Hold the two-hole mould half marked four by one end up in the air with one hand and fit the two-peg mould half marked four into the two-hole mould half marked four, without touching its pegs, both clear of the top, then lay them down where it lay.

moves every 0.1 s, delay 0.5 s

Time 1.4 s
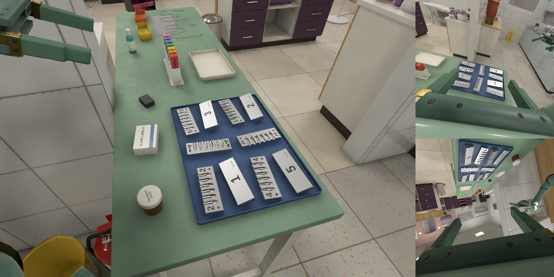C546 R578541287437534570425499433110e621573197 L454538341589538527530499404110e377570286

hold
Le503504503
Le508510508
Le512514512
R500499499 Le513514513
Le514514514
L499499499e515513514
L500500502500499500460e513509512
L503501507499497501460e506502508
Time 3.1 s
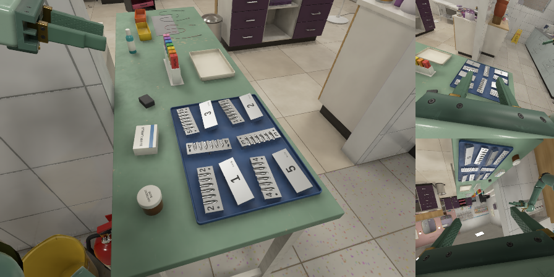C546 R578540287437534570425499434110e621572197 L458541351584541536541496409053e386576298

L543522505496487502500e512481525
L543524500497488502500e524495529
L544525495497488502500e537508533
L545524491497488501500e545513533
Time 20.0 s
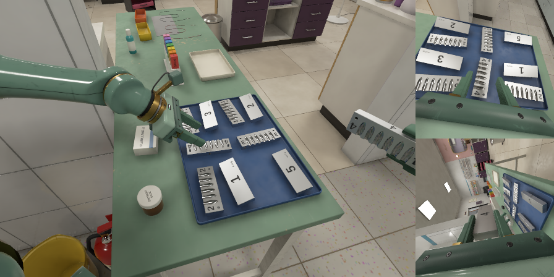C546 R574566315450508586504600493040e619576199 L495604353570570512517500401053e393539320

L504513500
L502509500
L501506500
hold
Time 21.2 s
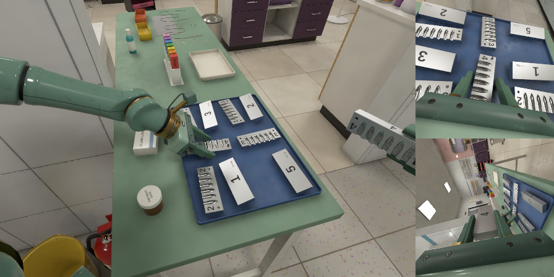C546 R574566315450508586504600493040e619576198 L501617354570571511516500401050e402543326

L500496500
L500491500
L500486499500500501500
L499483499500500503500e500489500
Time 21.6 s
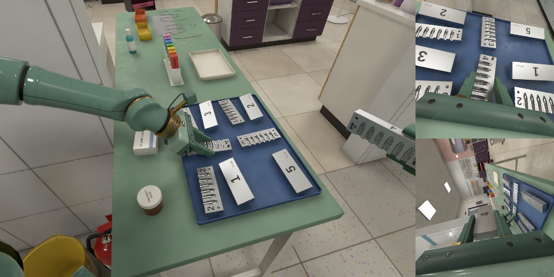C546 R574566315450508586504600492040e619576198 L501617353570571511516500401040e402543326

L498482499500501507500
L499484499500501510500
L499489498500502514500
L498493498499502516500
L498494499499502518500
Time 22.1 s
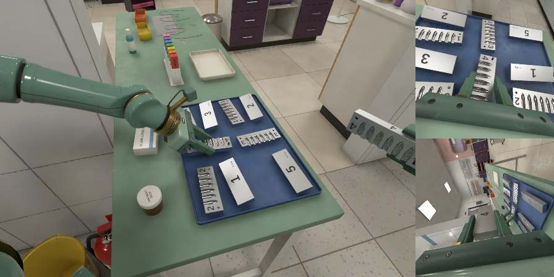C546 R574566315450508586504600493040e619576198 L501614353569571511516500401040e402542326

L497494499499502518500
L497493499500503518500e522488509
L497493498500503518500e526487509
L497493498499502519500
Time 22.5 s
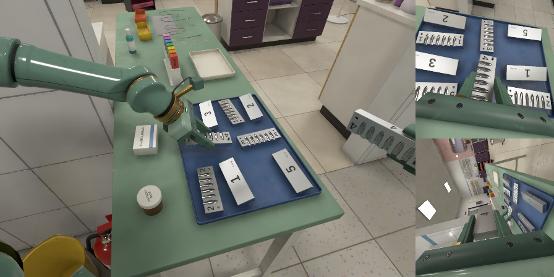C546 R574566315450508586504600493040e619576198 L501608353559580510514502401040e404535327

L497492499499502519500
R500499499 L497493498499502519500
L496493498499503519500
L496493499500502519500
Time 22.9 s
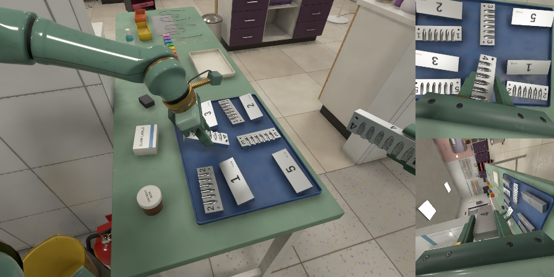C546 R574566315450508586504600493040e619576198 L499605353537593508510504401040e413529331

L497494499500502518500e534489503
L497496499499502518500e534497502
L496496498499503519500e535497501
L496496498500503519500e536496499
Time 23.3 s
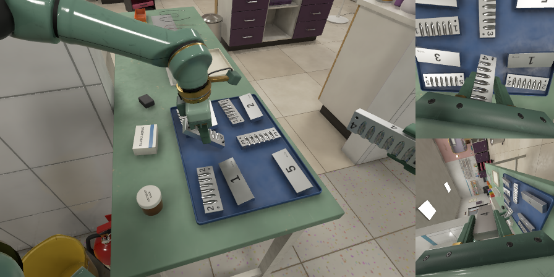C546 R574565315450508586504600493040e619576198 L498603352508600505504505400040e429520334

L496496499500503519500e535501499
L497497499499502519500
L497497499499502518500
L497496499500502518500e534506496
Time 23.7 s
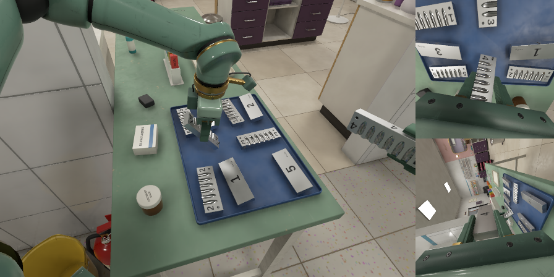C546 R574565314450508586504600492040e619576198 L496601352485599505500505400040e439517335

L497495499500503518500e530509496
L497498499500502517500e529512496
L498502499500502514500
L499505499500501510500e516511497
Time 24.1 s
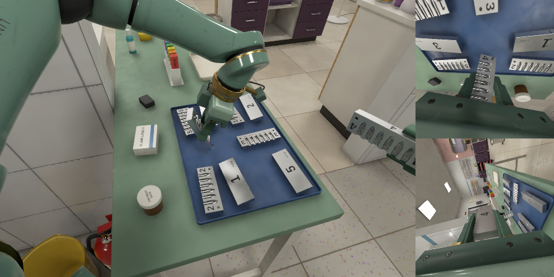C546 R574566315450508586504600492040e619576198 L495600352459591505495503400040e454517335

L499507499500501506500e510513500
L499507499500501503500e504513502
L499506500
hold
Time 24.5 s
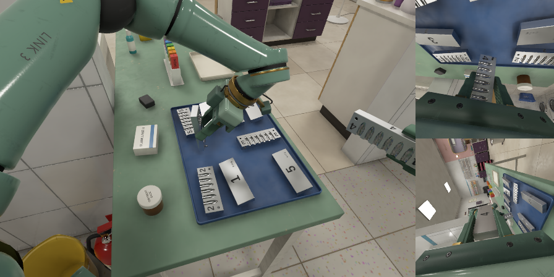C546 R574566315450508586504600492040e619576198 L494599352437578506491501400040e467520333

hold
L500499499
hold
hold
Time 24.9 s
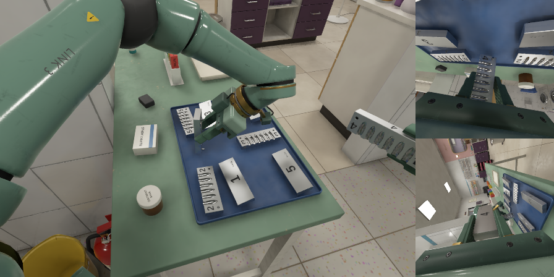C546 R574566315450508586504600492040e619576198 L493601352430571507490500401040e471525332

L500501499
L500503500
L500504500
L499504499
L499504499
L500504499
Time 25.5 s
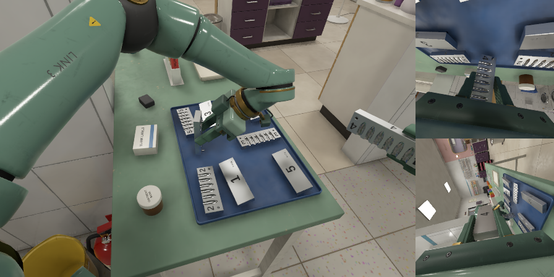C546 R574566315450508586504600492040e619576198 L493603352430571507489500401040e471526333

L500499499
hold
L499499500
hold
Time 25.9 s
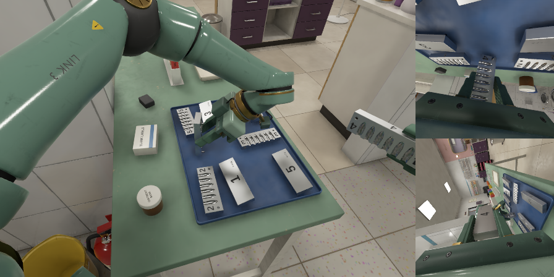C546 R574566315450508586504600492040e619576198 L493605352430571507489500401040e471527333

hold
hold
L500499500500500500540
L500499500500500500540
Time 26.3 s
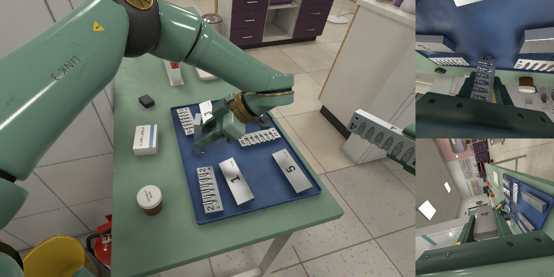C546 R574566315450508586504600492040e619576198 L493605352430571508489500401040e471527333

L500499499500500500537
hold
hold
L499500500500500499500
L499499500500500497500
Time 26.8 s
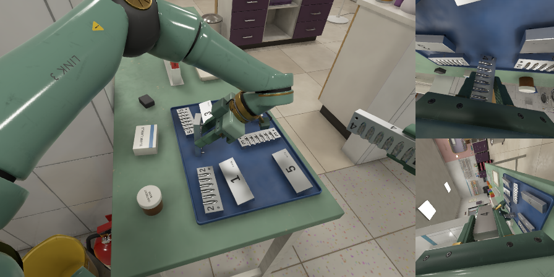C546 R574566315450508586504600492040e619576198 L493605352430571507489500401048e471527333

L499498500499500493500
L499498500499500489500
L499498500499500485500
L499497499498500483500
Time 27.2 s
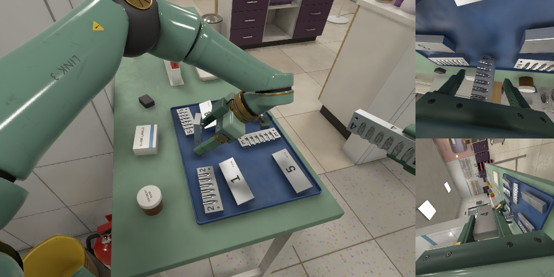C546 R574566315450508586504600492040e619576198 L493605352430571507489500401085e472527333

L499496499498500481500
L499497500498500481500
L499497500498499480500
L499498500498500480500
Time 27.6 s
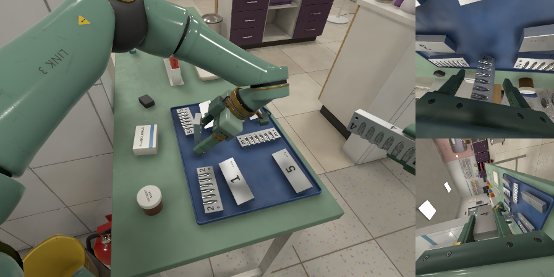C546 R574566315450508586504600493040e619576198 L493604352439579507489500401085e462526335

L498498500498500481500
L498498499498500482500
L498498499498500482500
L498498500498500481500
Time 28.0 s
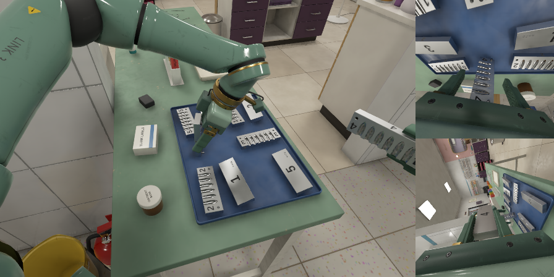C546 R574566315450508586504600493040e619576198 L493603352459591505489500401085e449526337

L497499500498500480500
L497500500498500480500
L497500500498500481500
L497499500498500482500
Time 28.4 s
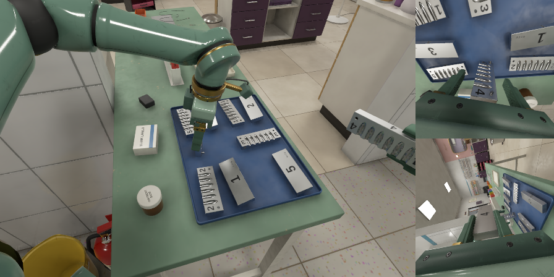C546 R574566315450508586504600492040e619576198 L493603352485599502490500401085e432529337

L496499500498500481500
L495500500498500480500
L495500500498500480500
L496500500498500480500
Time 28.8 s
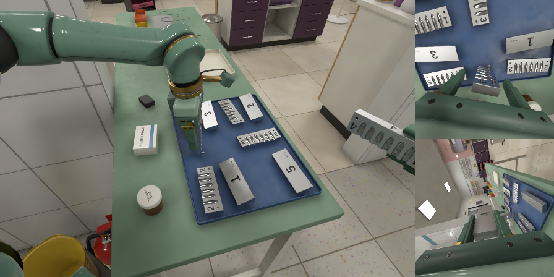C546 R574566315450508586504600493040e619576198 L492602352513599499490500401085e416535333

L495500500498500480500
L494501500498500481500
L495500500498500482500
L496500500499500485500
